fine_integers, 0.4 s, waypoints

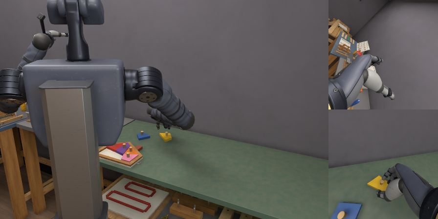R 686 -333 887, 49 15 -86, 34 -94 3, 21, tips 15 22 124, 15 72 125, 6 43 74, -10 40 66, -21 39 60. L 573 187 1446, 82 -57 2, -57 -82 -2, 96, tips 15 12 123, 21 -106 124, 4 -106 125, -13 -107 122, -28 -104 102. Base. Camera -853 -199 1515, 94 -9 -32, -9 -100 1
68642,-33317,88677,-29228,-5315,-8104,2080,1519,2166,12443,1507,7166,12498,648,4326,7419,-1010,4026,6606,-2114,3926,5971,57315,18667,144556,18615,-6052,19054,9600,1502,1195,12310,2112,-10565,12424,397,-10618,12530,-1256,-10691,12154,-2816,-10436,10222,0,0,0

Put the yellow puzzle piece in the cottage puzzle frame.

70537,-36406,86448,-29135,-5556,-8226,2105,1535,2130,12446,1494,7142,12493,644,4338,7441,-1013,4027,6601,-2169,3935,5933,57297,18685,144544,18609,-6053,19061,9600,1501,1195,12310,2112,-10563,12425,397,-10616,12531,-1257,-10693,12153,-2816,-10435,10223,10,-5,4
